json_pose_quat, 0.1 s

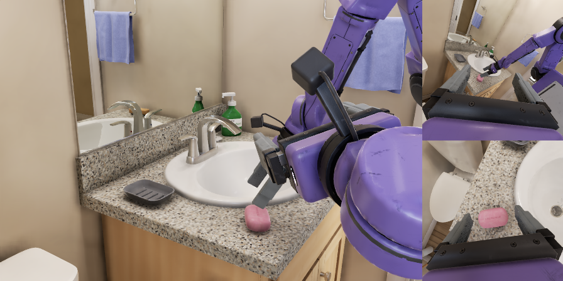R 418 -340 82, 50 -11 -86, -20 -98 1, 94. L 497 41 343, -11 -99 -9, -94 8 32, 94. Camera 692 443 477, -20 -93 -32, -98 21 1
{"right": {"position": [0.418, -0.340, 0.082], "rotation": [0.031, 0.959, -0.094, 0.265], "gripper": 0.094}, "left": {"position": [0.497, 0.041, 0.343], "rotation": [0.569, 0.575, -0.464, 0.360], "gripper": 0.094}}

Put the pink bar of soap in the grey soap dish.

{"right": {"position": [0.417, -0.337, 0.080], "rotation": [0.029, 0.960, -0.094, 0.264]}}
